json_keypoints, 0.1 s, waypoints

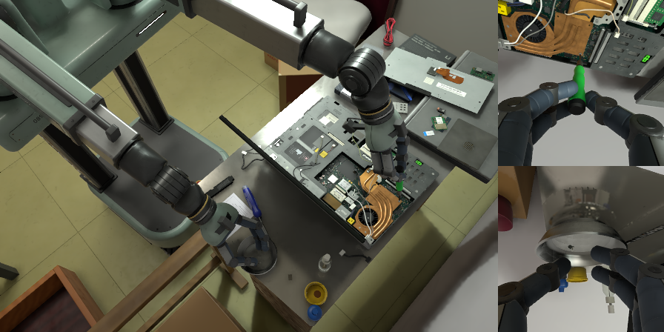R 681 -124 37, 70 10 -71, -15 99 -1, 20, tips 0 -19 146, 12 18 147, -12 18 147. L 832 175 133, 51 0 -86, -5 100 -3, 6, tips 0 11 146, 12 -11 146, -12 -14 146. Camera 864 -259 828, -36 32 -87, 78 62 -10
{"right": {"points": [596.5, -135.8, 121.2, 683.7, -143.6, 36.8, 677.9, -104.3, 36.5], "thumb": [0.0, -19.0, 145.7], "index": [11.5, 17.8, 146.7], "middle": [-11.5, 18.0, 146.9]}, "left": {"points": [770.4, 174.7, 236.0, 831.6, 188.0, 132.7, 832.9, 161.7, 133.5], "thumb": [0.0, 11.1, 145.5], "index": [11.5, -11.1, 145.8], "middle": [-11.5, -13.6, 146.1]}}

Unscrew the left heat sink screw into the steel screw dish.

{"right": {"points": [597.3, -135.5, 121.1, 684.4, -143.3, 36.5, 678.5, -104.0, 36.2], "thumb": [0.0, -19.1, 145.7], "index": [11.5, 17.7, 146.7], "middle": [-11.5, 17.6, 146.9]}, "left": {"points": [781.6, 144.7, 235.0, 824.6, 176.2, 127.1, 840.0, 164.2, 131.5], "thumb": [0.0, -3.8, 138.4], "index": [11.5, -2.9, 143.4], "middle": [-11.5, 1.6, 139.6]}}
